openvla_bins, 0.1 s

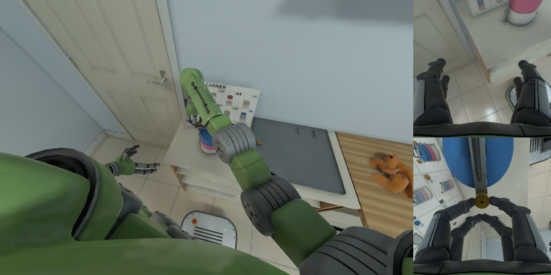R -57 -85 742, 0 56 83, -47 73 -49, 21, tips 17 -18 146, 18 19 146, -18 5 145, -18 -5 145. L -302 103 682, 39 -13 91, 77 58 -24, 126, tips 18 74 147, 18 -74 147, -18 -74 147, -18 74 147. Base. Camera 756, 0 -56 -83

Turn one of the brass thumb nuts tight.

128 128 128 128 128 128 11 128 124 132 127 134 134 128 133 134 128 123 134 128 128 128 128 128 128 255 128 128 128 128 128 128 128 128 128 128 128 128 128 128 128
